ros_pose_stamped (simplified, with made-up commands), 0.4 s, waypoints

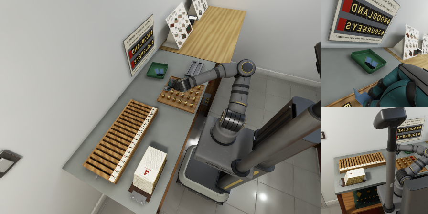R 468 -122 151, 36 5 -93, 43 -90 11, 0, tips 13 33 104, 17 42 105, 3 43 105. Base. Camera 196 510 887, 28 -52 -81, -90 -43 -4
pose: {position: {x: 0.4683, y: -0.1217, z: 0.1510}, orientation: {x: 0.956, y: 0.227, z: 0.184, w: 0.016}}
gripper: {position: 0.0000}
thumb: {thumb_x: 0.0128, thumb_y: 0.0334, thumb_z: 0.1041}
index: {index_x: 0.0174, index_y: 0.0421, index_z: 0.1055}
middle: {middle_x: 0.0031, middle_y: 0.0434, middle_z: 0.1048}
base: {forward: 0.0000, left: 0.0000, turn_left: 0.000}

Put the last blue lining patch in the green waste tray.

pose: {position: {x: 0.5736, y: -0.2598, z: 0.1294}, orientation: {x: 0.881, y: 0.443, z: 0.132, w: 0.099}}
thumb: {thumb_x: 0.0140, thumb_y: 0.0432, thumb_z: 0.1007}
index: {index_x: 0.0169, index_y: 0.0349, index_z: 0.1027}
middle: {middle_x: 0.0034, middle_y: 0.0409, middle_z: 0.1035}
base: {forward: 0.0000, left: -0.0001, turn_left: 0.000}
